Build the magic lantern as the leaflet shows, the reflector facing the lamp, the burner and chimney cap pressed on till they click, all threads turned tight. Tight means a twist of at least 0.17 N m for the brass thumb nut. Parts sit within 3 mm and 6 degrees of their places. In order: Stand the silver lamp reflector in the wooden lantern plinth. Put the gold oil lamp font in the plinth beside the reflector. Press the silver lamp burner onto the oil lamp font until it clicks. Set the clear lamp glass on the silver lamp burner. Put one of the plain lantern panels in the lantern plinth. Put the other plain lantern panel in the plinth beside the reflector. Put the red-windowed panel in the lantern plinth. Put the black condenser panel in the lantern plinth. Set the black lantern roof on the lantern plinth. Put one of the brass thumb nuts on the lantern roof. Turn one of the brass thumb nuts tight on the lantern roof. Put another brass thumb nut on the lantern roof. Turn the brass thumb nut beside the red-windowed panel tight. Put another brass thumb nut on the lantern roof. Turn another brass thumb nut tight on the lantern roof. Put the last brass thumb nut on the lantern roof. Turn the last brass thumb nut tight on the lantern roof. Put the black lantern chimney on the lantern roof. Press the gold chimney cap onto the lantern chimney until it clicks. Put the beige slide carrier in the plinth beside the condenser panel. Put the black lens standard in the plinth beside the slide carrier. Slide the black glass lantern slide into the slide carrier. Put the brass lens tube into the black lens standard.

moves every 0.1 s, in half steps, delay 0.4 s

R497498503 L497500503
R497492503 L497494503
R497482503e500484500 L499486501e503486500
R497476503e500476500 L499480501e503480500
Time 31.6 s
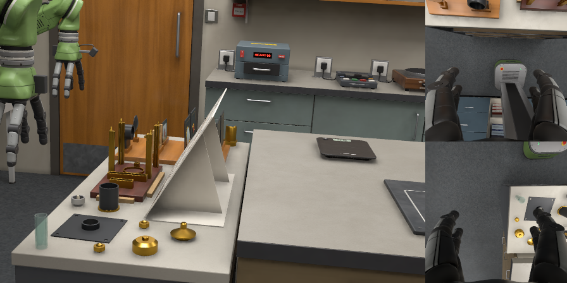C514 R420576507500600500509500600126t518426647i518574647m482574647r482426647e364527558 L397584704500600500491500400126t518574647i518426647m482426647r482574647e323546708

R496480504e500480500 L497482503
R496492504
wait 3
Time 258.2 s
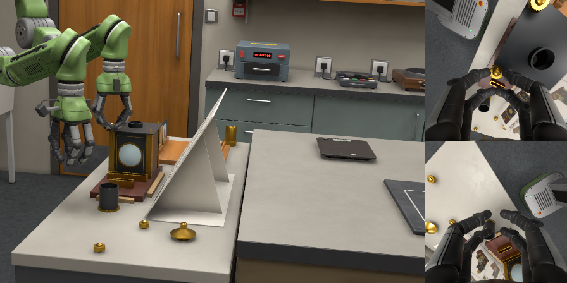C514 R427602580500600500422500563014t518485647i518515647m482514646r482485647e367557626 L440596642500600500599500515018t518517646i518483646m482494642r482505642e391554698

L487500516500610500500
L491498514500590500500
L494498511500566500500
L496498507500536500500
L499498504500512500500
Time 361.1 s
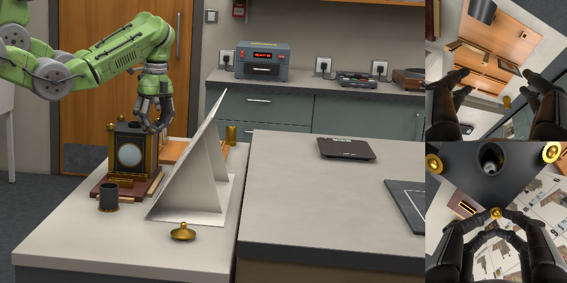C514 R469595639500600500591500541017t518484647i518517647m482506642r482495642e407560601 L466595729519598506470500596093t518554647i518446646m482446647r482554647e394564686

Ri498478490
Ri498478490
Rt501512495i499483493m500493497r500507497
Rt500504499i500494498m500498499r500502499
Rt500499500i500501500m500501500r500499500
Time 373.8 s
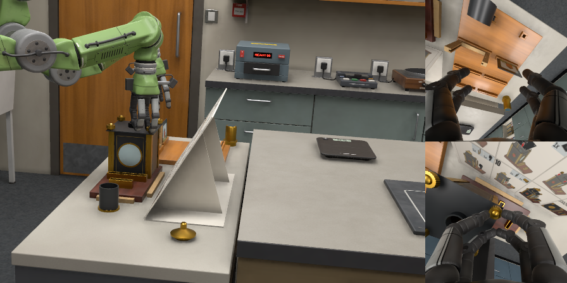C514 R462596642500600500520500402017t518483646i518516646m482506642r482494642e399544598 L465595729519598506470500596093t518554647i518446646m482446647r482554647e395565687

R511498509500612497500
R513498504499614499500
R517498500500614500500
R517498497500614500500
R517498492499614499500
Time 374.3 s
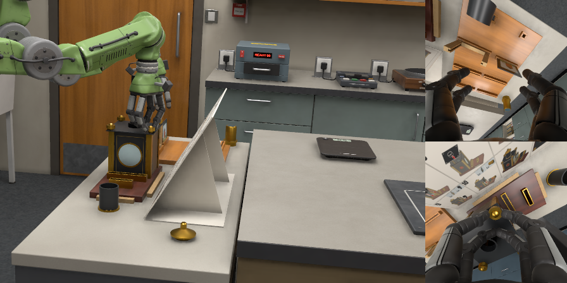C514 R463596647500600500424500435018t517483646i518516646m482506642r482494642e402548602 L465595729519598506470500596093t518554647i518446646m482446647r482554647e395565686

R516498487499612499500
R513498484500612500500
R510498482500614500500
R507498479500614500500
R503500477500612500500
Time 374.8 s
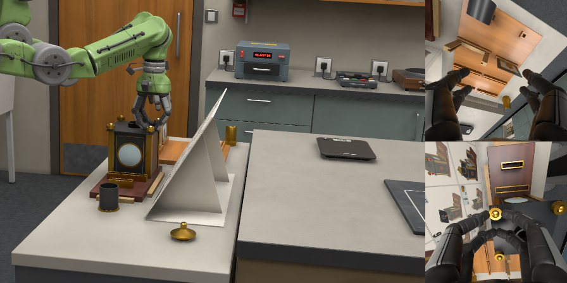C514 R468596648500600500407500536018t517483646i518516646m482506642r482494642e407551604 L466595729519598506470500596093t518554647i518446646m482446647r482554647e395565686

R500500477500612500500i499478491
R496498476500614500500i499478491
R494498477499614501500i499478491
R492500480499614501500t501513495i499477491
R490500482500612500500t501512495i498477490
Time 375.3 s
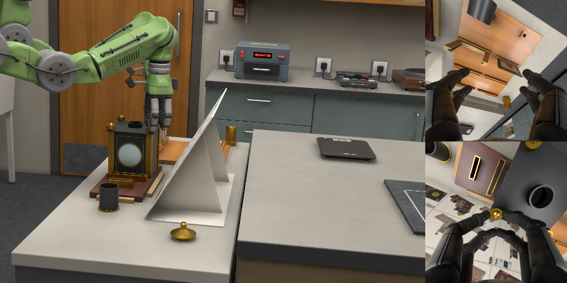C514 R471596644500600501487499599018t518484646i518518646m482506642r482494642e409556603 L466595729519598506470500596093t518554647i518446646m482446647r482554647e395565686

R486500483500612500500i498477490
R483500486499608501500i498477490
R484500490499590501500i498477490
R487500493500566500500i499477490
R492498494500536500500i499477490
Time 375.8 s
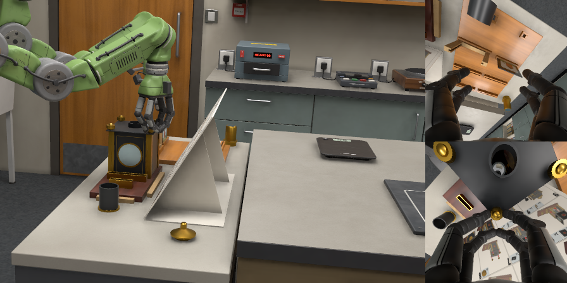C514 R469596640500600501582500558018t519484646i518518647m482506642r482494642e408561601 L466595729519598506470500596093t518554647i518446646m482446647r482554647e395565686

Ri499477490
Ri499477490
hold
Rt500510496i499483493m500492497r500508497
Rt500503499i500494498m500497499r500503499
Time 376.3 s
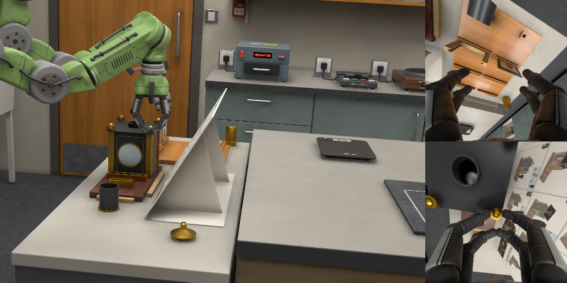C514 R467596639500600500600500509018t519484646i518518646m482506642r482494642e406561600 L466595729519598506470500596093t518554647i518446646m482446647r482554647e395565686

Rt500499500i500501500m500501500r500499500
R497500497500496500500t500499500i500501500r500499500
R499500496500490500500t500499500i500501500m500502500r500498500e500490500 Le501502501
R501496499500472500500t500498500i500502500m500502500r500498500
R504494501500450500500t500494500i500505500m500508501r500492501
R510494504500422500500m500511502r500489502
R513492507500402500500t500497500m500511503r500489503
R510494510501394499500i500500499m500508502r500492502
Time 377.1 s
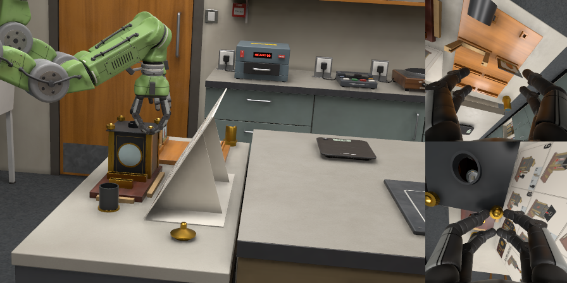C514 R468595638500600500598500520023t519481647i518520647m482508643r482492643e406559600 L466594729519598506470500596093t518554647i518446646m482446647r482554647e395565686

R506496511501390499500i500499500m500505501r500495501
R504498513500390500500m500503501r500497501
R500498514500392500500
R497498514500392500500
R494500514501390499500m500501500
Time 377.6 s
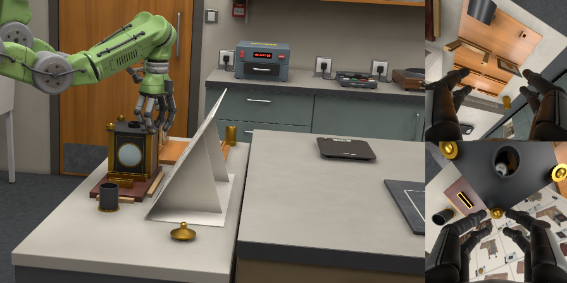C514 R471595641500600500545500589032t519476647i518524646m482521646r482479646e408554601 L466595729519598506470500596093t518554647i518446646m482446647r482554647e395565686

R491498514501390499500
R489498511500392500500
R484498510500392500500
R482498507500392500500
R482498501500392500500
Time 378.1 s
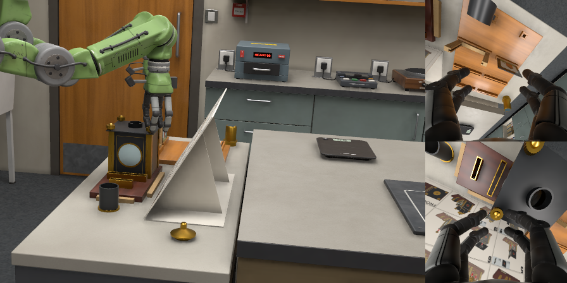C514 R470595646500600500445500584031t519476647i518524647m482523647r482477647e408550603 L466595729519598506470500596093t518554647i518446646m482446647r482554647e395565686

R480498500500390500500
R480498497500390500500
R482498493500392500500
R483500489500392500500
R484500487500390500500
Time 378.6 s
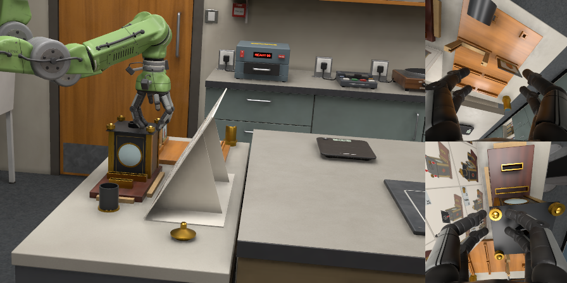C514 R466594648500600500400500495031t519476647i518523647m482524647r482477647e405547603 L466595729519598506470500596093t518554647i518446646m482446647r482554647e395565686

R487498484500390500500
R492498483500392500500
R494498483500392500500
R497498480500390500500
R501500482500390500500
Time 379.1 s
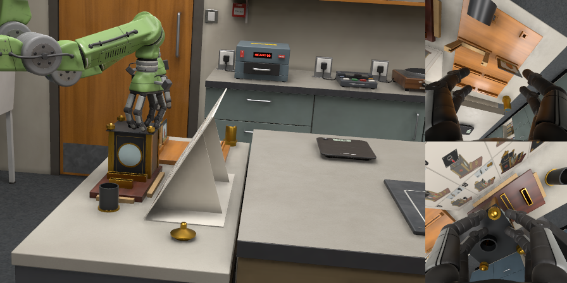C514 R463595645500600500455500411031t519476647i518523647m482524647r482477647e400544600 L466595729519598506470500596093t518554647i518446646m482446647r482554647e395565687

R504504482500394500500
R506504486500408500500
R504504490500430500500
R503500494500456500500
R500498494500478500500t500503500i500497500m500497500r500503500
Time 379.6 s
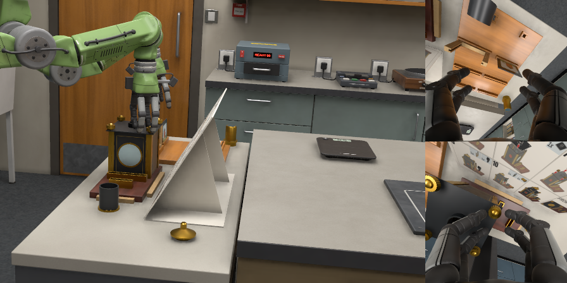C514 R463595641500600500554500416031t519476647i518523647m482524647r482477647e399540597 L466595729519598506470500596093t518554647i518446646m482446647r482554647e395565687

R499498496500492500500t500508500i500491500m500492500r500509500
R497500497500498500500t500504500i500497500m500497500r500503500
Rt500505499i500492498m500492498r500508498
Rt500509496i500486494m500486494r500514494
Rt500510496i500485494m500486494r500514494
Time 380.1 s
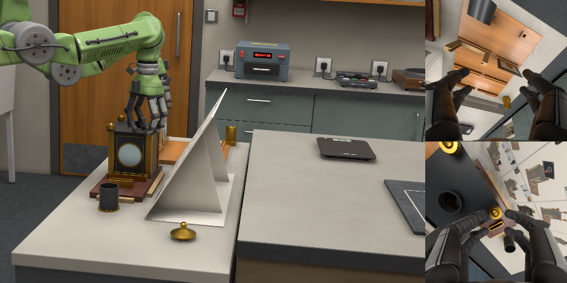C514 R464596639500600500581500442025t519480647i518520647m482521647r482480647e399538597 L466595729519598506470500596093t518554647i518446646m482446647r482554647e395565687

R499498499
R497498500500504500500t500511497i500484495m500495499r500505499
R496498501500522500500t500511496i500484494m500495499r500505499
R493496504500544500500r500505498
R491498508500574500500t500513495i500482493m500493497r500507497
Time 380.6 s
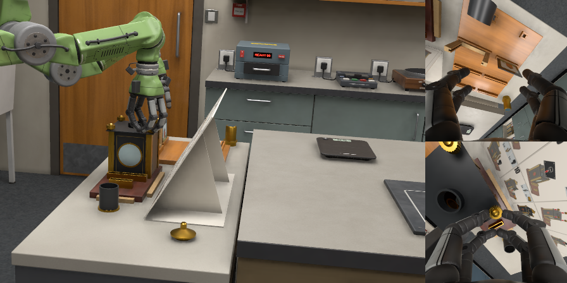C514 R464596639500600500581500442018t519483646i518517646m482507642r482494642e399538597 L466595729519598506470500596093t518554647i518446646m482446647r482554647e395565687

R493498513500598500500t500514494i500481492m500492496r500508496
R494498514500610497500t500515494i500480492m500491496r500509496
R499498516500612497500
R503498514500614500500
R507498513500614500500
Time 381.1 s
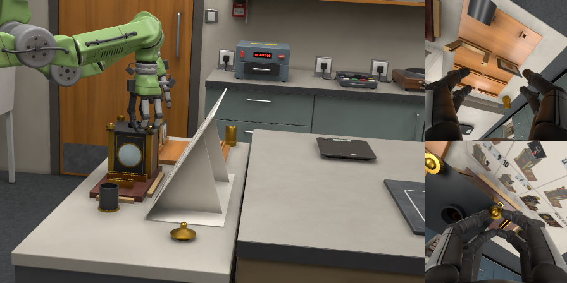C514 R462596641499600500540500408018t518483646i518516646m482506642r482494642e399541598 L465595729519598506470500596093t518554647i518446646m482446647r482554647e395565687

R510498510500612500500
R513498507499612499500
R516498504499612499500
R517498500500614497500
R516498496500614497500
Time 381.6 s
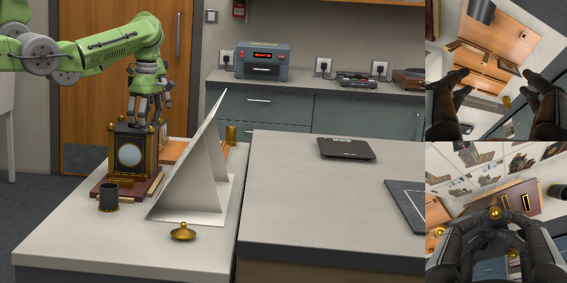C514 R463596647499600500431499428018t518482646i518516646m482506642r482495642e402546601 L465595729519598506470500596093t518554647i518446646m482446647r482554647e395565687

R517500492500614500500
R516500487500612500500
R513498484500614500500
R511498480500614500500i499480491
R507500479500614500500i499479491
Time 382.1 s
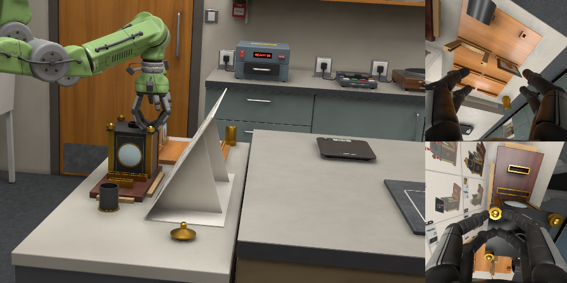C514 R468596648500600500401500516018t518483646i518516646m482506642r482495642e406549604 L466595729519598506470500596093t518554647i518446646m482446647r482554647e395565686

R503500477499612501500i499479491
R499500476499612501500i499479491
R493500476500614500500i498478491
R489500477500612500500i498478491
R486500480499612501500i498478491
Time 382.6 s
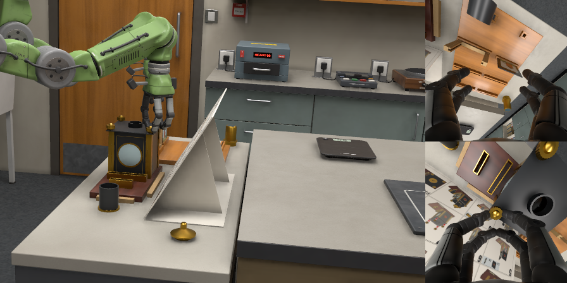C514 R472596645500600500467500594018t518484646i518517647m482506642r482495642e409553603 L466595729519598506470500596093t518554647i518446646m482446647r482554647e395565686

R483500483499612501500t501512495i498478491
R480500486500612500500i498478490
R480500489501608501500i498477490
R482500493501590501500i498477490
R484498496499568501500i498478490
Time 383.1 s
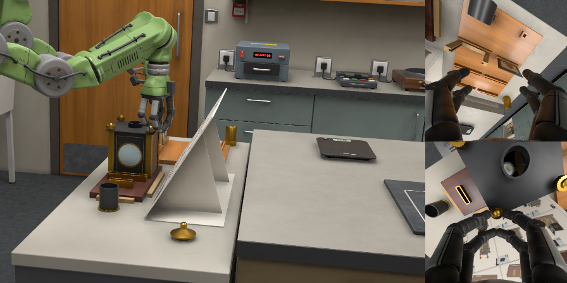C514 R471596640501600500567500574018t518484646i518518647m482506642r482495642e408558601 L466595729519598506471500596093t518554647i518446646m482446647r482554647e395565686

R490498499499536501500t500513494i498478490
R494500500500510500500i498478490
Ri498478491
Ri498479491
Rt500510496i498484494m500493497r500507497
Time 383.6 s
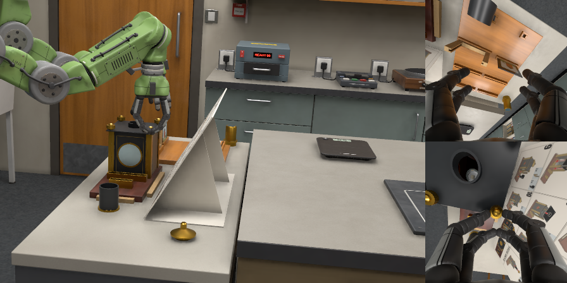C514 R467596638500600499599500510017t518484646i518517646m482506642r482495642e406561600 L466595729519598506470500596093t518554647i518446646m482446647r482554647e395565686

Rt500503499i499494498m500498499r500502499
Rt500499500i500501500m500501500r500499500
R497498500501496501500t500499500i500501500m500501500r500499500
R497498500501490501500t500498500i500501500m500502500r500498500
R501496499500472500500t500498500i500501500m500502500r500498500
R506496500499450499500t500495500i500504500m500508501r500492501
R508494503500424500500t500496500i500505499m500511502r500488502
R511492506500402500500i500503500m500511503r500488503
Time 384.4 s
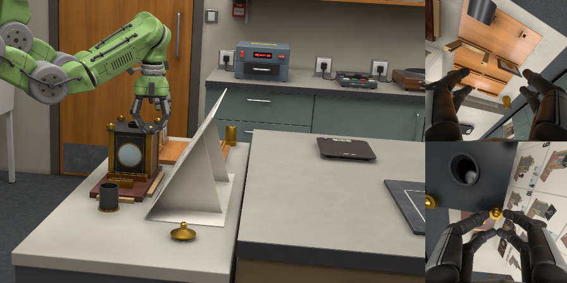C514 R467596639500600500599500512022t518482646i518520647m482508643r482493643e406561600 L466595729519598506470500596093t518554647i518446646m482446647r482554647e395565687

R510494507500394500500i500501500m500508502r500492502
R507496510500392500500r500495501
R504498513501390499500i500499500m500503501r500497501
R501498516501390499500
R497498514500392500500
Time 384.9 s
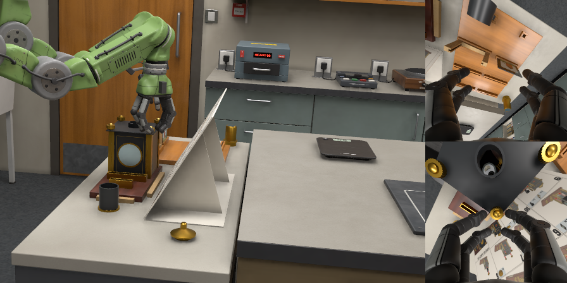C514 R470595640500600500570501571031t518477646i518524646m482520645r482480645e408557601 L465595729519598506470500596093t518554647i518446646m482446647r482554647e395565687

R494496514500392500500
R491498514500392500500
R487498513500392500500
R484498510500392500500
R483498506500390500500
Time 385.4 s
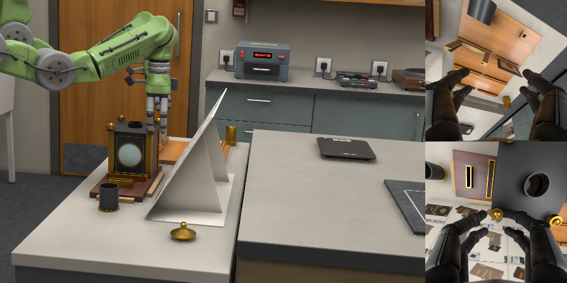C514 R471595644500600500474500597031t518477646i518523646m482523646r482477647e409552603 L466595729519598506470500596093t518554647i518446646m482446647r482554647e395565686

R482498501501390499500
R480500500500392500500
R480500497500392500500
R482498493500390500500
R482498490500390500500
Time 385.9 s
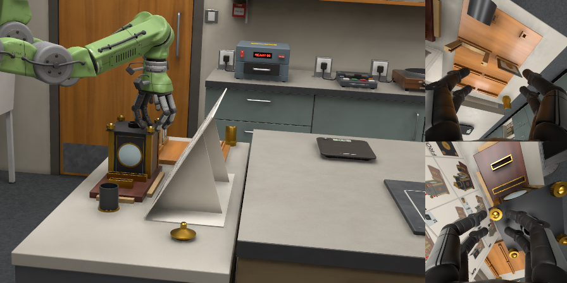C514 R468595647500600499403500526031t518477646i518523646m482523646r482477647e406549604 L466595729519598506470500596093t518554647i518446646m482446647r482554647e395565686

R484498487500390500500
R487498484500390500500
R492498483500392500500
R496500482499392501500
R497500480499392501500
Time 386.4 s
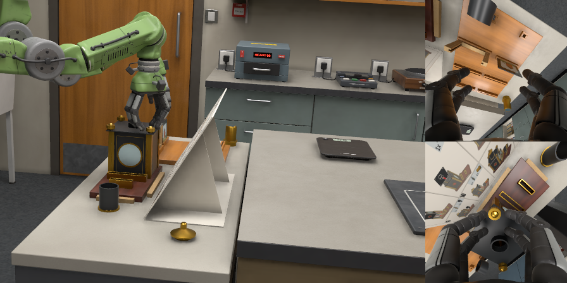C514 R463595646500600500437500422031t518477646i518523646m482523646r482477647e401547601 L466595729519598506470500596093t518554647i518446646m482446647r482554647e395565687

R501500482500390500500
R504502482500394500500
R503504486500410500500e501470493 Le501502501
R504504490500430500500e503474497 Le501504501
R503500494500456500500
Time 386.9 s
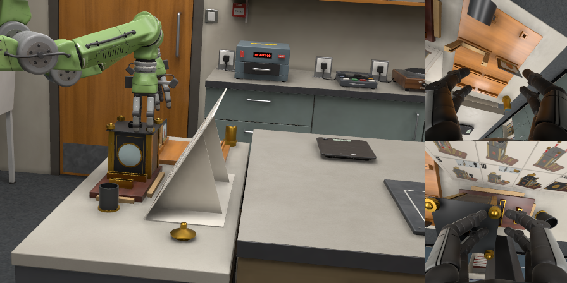C514 R462595642500600500525500403031t518477646i518523646m482523646r482477647e399542598 L466595729519598506470500596093t518554647i518446646m482446647r482554647e395565687

R501500496500478500500t500502500i500497500m500498500r500503500
R500498497501490499500t500508500i500492500m500492500r500508500
Rt500504500i500497500m500497500r500503500
R497498497500500500500t500504499i500493498m500493498r500507498
Rt500507497i500489496m500490496r500510496
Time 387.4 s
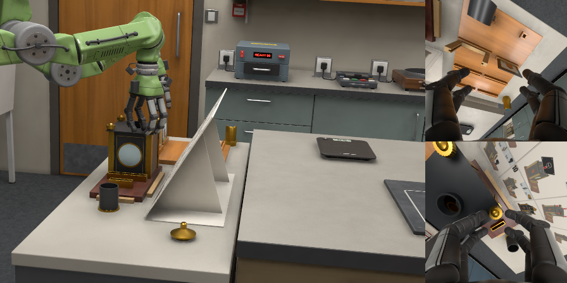C514 R464596639500600500580500440030t518477646i518523646m482523646r482477647e399538597 L465595729519598506470500596093t518554647i518446646m482446647r482554647e395566687

Rt500508497i500487496m500488496r500512496
Ri500489496m500492497
R499496499500504500500t500509497i500488496m500495499r500505498
R494496500500522500500r500503499
R492498503501544499500
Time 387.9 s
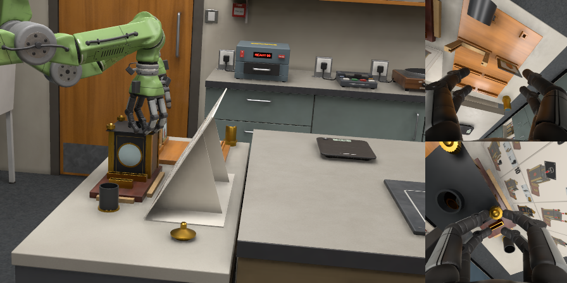C514 R464596639500600500582500442019t518482646i518517646m482512644r482488644e399538597 L466595729519598506470500596093t518554647i518446646m482446647r482554647e395566687

R490498507501576499500
R491498511500600500500
R493498516500610500500
R496498516500612500500
R500498514500614500500
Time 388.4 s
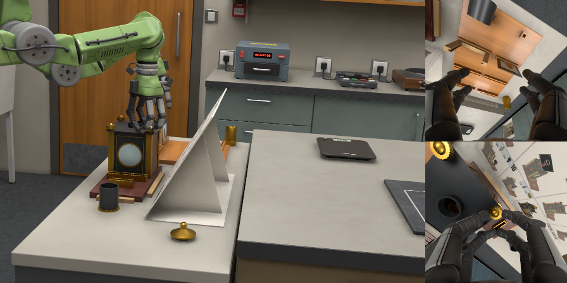C514 R463596640500600500565500424019t518482646i518517646m482507643r482493643e399540597 L466595729519598506470500596093t518554647i518446646m482446647r482554647e395566687

R504498513500614500500
R508498511499612499500
R511498509499612499500
R511498506501614499500
R514498503501614499500
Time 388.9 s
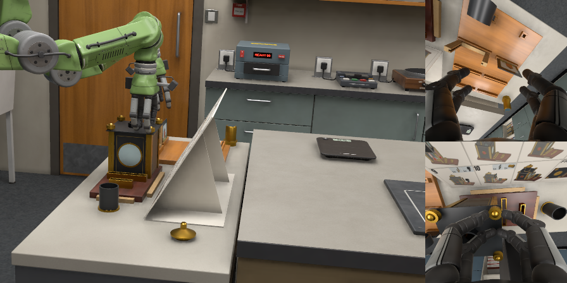C514 R462596645499600500465500406018t518482646i518516646m482507643r482493643e401545600 L465595729519598506470500596093t518554647i518446646m482446647r482554647e395566687

R516498499500612500500
R517498494500612500500
R516498490500614500500
R513498487499614499500
R511498483500612500500
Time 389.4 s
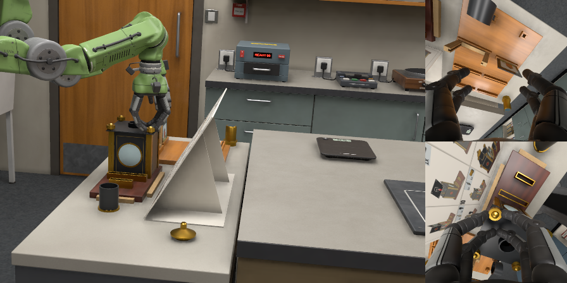C514 R466596648500600500401500486019t518482646i518516646m482507643r482493643e405548603 L466595729519598506470500596093t518554647i518446646m482446647r482554647e395566687

R509498480500612500500
R504500479500612500500
R501500479500610500500t501508497i499486495
R499498482500592500500
R497498486500568500500
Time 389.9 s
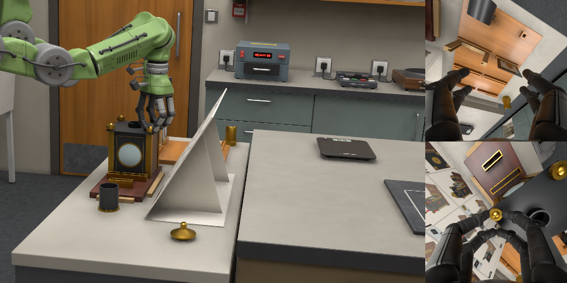C514 R471596646500600500441500580019t518483646i518518647m482507643r482493643e408552603 L466595729519598506470500596093t518554647i518446646m482446647r482554647e395566687

R496500490499536501500
R496498493499512501500
hold
R497498497500498500500
Rt500510496i499481492m500494497r500506497
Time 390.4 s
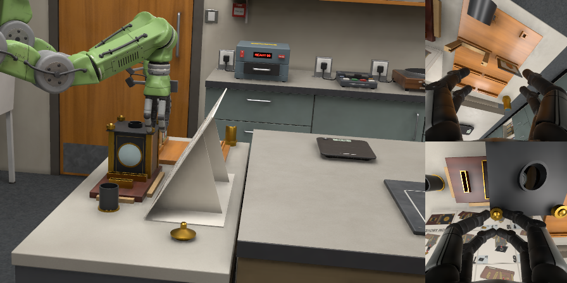C514 R471596642500600500520500598019t518484646i518518647m482507643r482493643e409555602 L466595729519598506470500596093t518554647i518446646m482446647r482554647e395566687

Rt500520490i499468483m500481489r500519489
Rt500529484i500457472m500470480r500530480
R497498497i500456472m500471480r500529480
Rt500529484i500456472m500471480r500530480
hold
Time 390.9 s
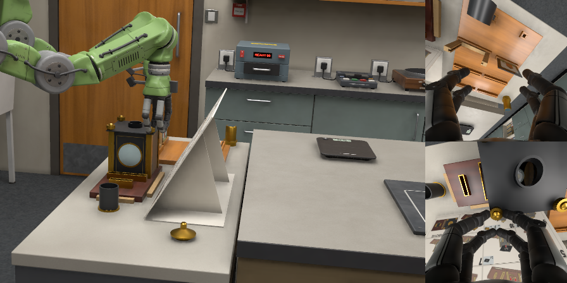C514 R471596642500600500522500598018t518484646i518518646m482506642r482494642e409555602 L466595729519598506470500596093t518554647i518446646m482446647r482554647e395566687

hold
R497498494500514500500
R496498493500530500500
R496498493500534500500
R496498493500534500500
R496498493500534500500
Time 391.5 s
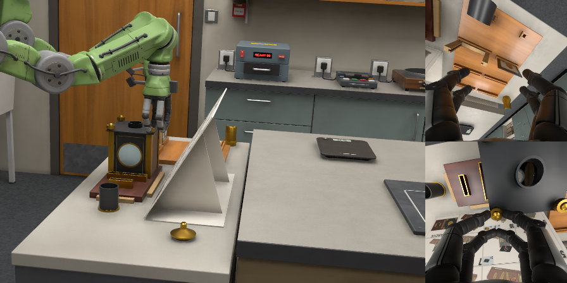C514 R471596642500600500523500597016t518485645i518517646m482505642r482496642e409555602 L466595729519598506470500596093t518554647i518446646m482446647r482554647e395566687

R494498491500534500500
R494498491500534500500
R496498493500532500500
R496498496500520500500
hold
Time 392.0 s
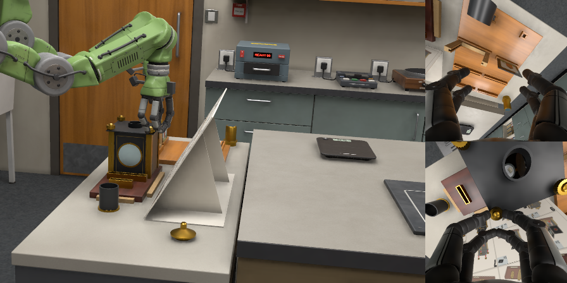C514 R471596641500600500553500585016t518485645i518517646m482505642r482496642e408557601 L466595729519598506470500596093t518554647i518446646m482446647r482554647e395566687

hold
R496498496500510500500
R494498494500520500500
R494498494500524500500
R494498494500522500500
